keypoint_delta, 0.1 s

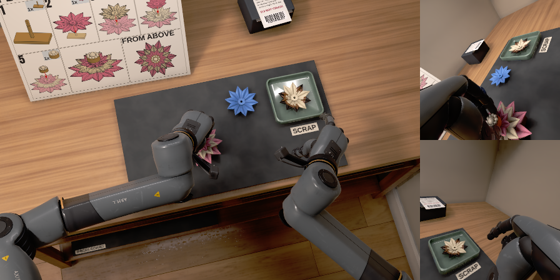R 246 1137 413, -16 90 41, 70 -19 69, 58, tips 16 -4 124, 28 97 125, 6 44 75, -13 40 66. L -8 1196 425, 1 100 3, -36 3 -93, 17, tips 17 -30 123, 25 -64 124, 6 -63 124, -13 -40 59. Camera 1280, 1 94 33, 100 -1 0

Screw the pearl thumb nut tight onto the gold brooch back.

R501500501502500502496502496t500500500i500499500m500500500r500500500 L496501501502500518508501479t501492498i500505499m500503499r500499499
